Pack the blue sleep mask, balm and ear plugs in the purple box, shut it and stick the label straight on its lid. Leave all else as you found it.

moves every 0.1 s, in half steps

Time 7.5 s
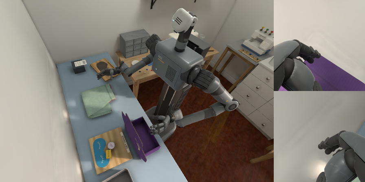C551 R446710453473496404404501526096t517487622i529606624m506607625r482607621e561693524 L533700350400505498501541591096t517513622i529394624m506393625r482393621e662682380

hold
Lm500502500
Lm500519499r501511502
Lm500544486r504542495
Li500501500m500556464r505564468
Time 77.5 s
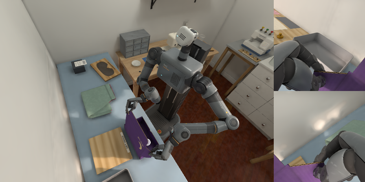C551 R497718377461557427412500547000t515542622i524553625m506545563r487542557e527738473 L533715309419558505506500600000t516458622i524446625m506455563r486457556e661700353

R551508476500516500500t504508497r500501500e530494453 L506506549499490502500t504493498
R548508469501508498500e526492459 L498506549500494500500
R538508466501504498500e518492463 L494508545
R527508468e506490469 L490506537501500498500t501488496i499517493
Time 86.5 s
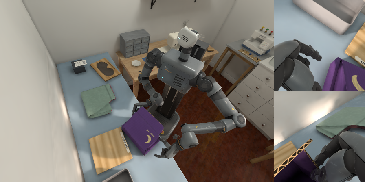C551 R509741383464557426410500544000t518535624i524553625m506545565r487542558e530742488 L548732320445565552526454585061t517506623i528402625m506457575r487460566e666693351

L457508478524524488500
L457508478522524487500
L457508478522524487500
Rt499508498 L457508478522522487500
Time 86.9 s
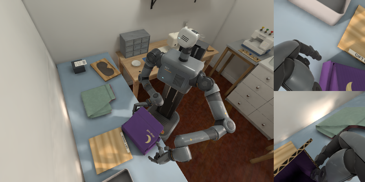C551 R509741383464557426410500544000t518535624i524553625m506545565r487542558e530742488 L539734316463558572535437569062t517507623i528401625m506457575r487460566e646695344

L458510476522522487500
L460510477521524488500
L460508477521522488500
L467508480518518489500
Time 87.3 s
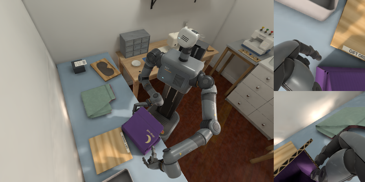C551 R509741383464557426410500544000t518535624i524553625m506545565r487542558e530742488 L531735311482546587540423549062t517507623i528401625m506457575r487460566e619693341

L475506486512514491500
L489504492
L498502496501500498500
hold
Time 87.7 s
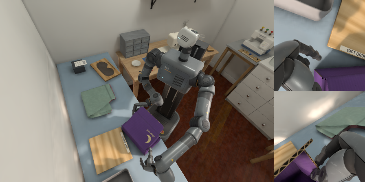C551 R509741383464557426410500544000t518535624i524553625m506545565r487542558e530742488 L528736310490541590540418542062t517507623i528401625m506457575r487460566e605688343

hold
hold
hold
L502502514496498502500t500502500i500498500
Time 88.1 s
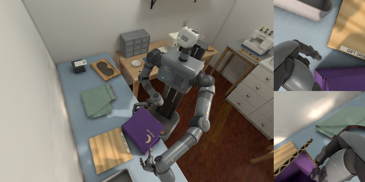C551 R509741383464557426410500544000t518535624i524553625m506545565r487542558e530742488 L528736310489542590540419542062t517507623i528401625m506457575r487460566e605688343

L500502533491494506500
L501504548487492508500
L502504557483492510500t500497500i499504500e592526497
L504504548482498511500t500495501i499505501
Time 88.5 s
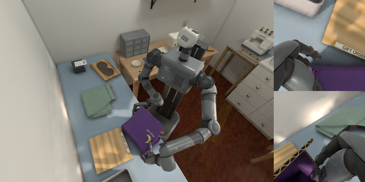C551 R509741383464557426410500544000t518535624i524553625m506545565r487542558e530742488 L528737320482551584542427554061t517507624i528401625m506457575r487460566e623695341

L505506534482502511500t500497500i500502500
L501504516488502506500t500496501i500503501
L499502504496502502500t500501500i500500499
hold
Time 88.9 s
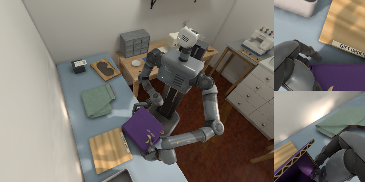C551 R509741383464557426410500544000t517536624i524553625m506545565r487542558e530742488 L528737323481557580545433559058t517505624i528404626m506457575r487460566e630696342

hold
L502500501t499499500i500499500
R502500494500498500500 L505500496 B499500498
R500500490t499509498i499493498 L504502491500498500500m500499500 B497500494
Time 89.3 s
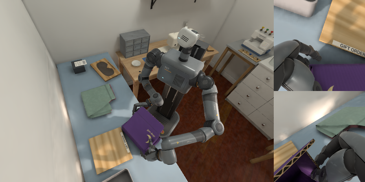C551 R509741383464557426410500544000t517536624i524553625m506545565r487542558e530742488 L529738323481557580546433558060t517506624i528403625m506457575r487460566e631696342

R498500486500496500500 L502502487t499499499 B495500490
R496500482 L502500484499498502500 B493500486
R495500476500496500500 L502500481499496502500m500500501 B491500482
R498500473500496500500 L506500475500496500500 B490500480
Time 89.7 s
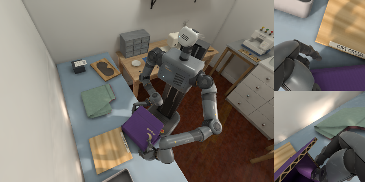C551 R507741385463557427411500546000t517536624i524553625m506545565r487542558e532743489 L525738325483557581547433557059t516504623i528403625m506456575r487460566e628696343

R500500470500494500500 L512498471500496500500t500501500 B489500479
R502500464500492500500 L517498468500494500500t500501501 B489500479
R504500461500492500500 L522500467500492500500 B489500479
R506500462500492500500 L524500465500492500500 B490500481
